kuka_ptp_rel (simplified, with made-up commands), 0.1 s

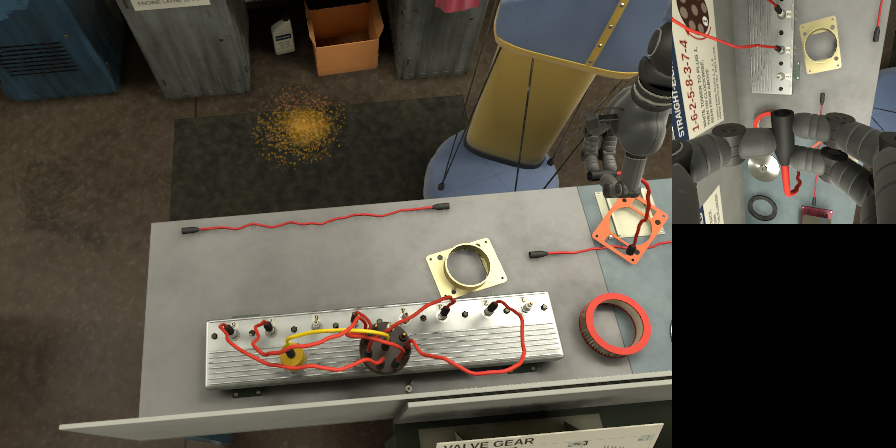R joints 136 18 -106 111 -70 29 -17, 671 62 530, 19 3 -98, -91 -37 -19, 9, tips 0 -17 157, 15 14 159, -15 15 159. Torso joints 767. Base. Camera 1238 -183 1350, -38 -17 -91, -34 94 -3

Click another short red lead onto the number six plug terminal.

PTP_REL {A1 0.52, A2 2.26, A3 -0.74, A4 1.71, A5 -0.02, A6 -0.63, A7 -0.46}
GRIP(0.0)
